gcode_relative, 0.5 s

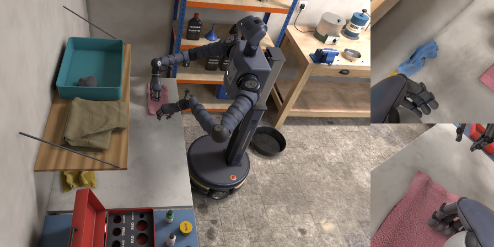R 544 -106 833, 0 0 -100, 0 100 0, 56, tips 15 11 124, 21 82 126, 4 82 125, -13 82 122, -28 85 109. L 518 155 909, 21 -3 -98, -97 12 -21, 32, tips 15 -24 124, 21 -70 125, 4 -70 125, -12 -71 122, -27 -73 109. Base. Camera 680 1384 2204, -16 -66 -73, -99 10 13

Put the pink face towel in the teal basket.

T1 G91 G1 X0.6 Y0.4 Z-5.7 A0.0 B0.0 C0.3 S55.4
T2 G91 G1 X-0.5 Y0.9 Z-0.3 A0.0 B0.0 C0.0 S32.4
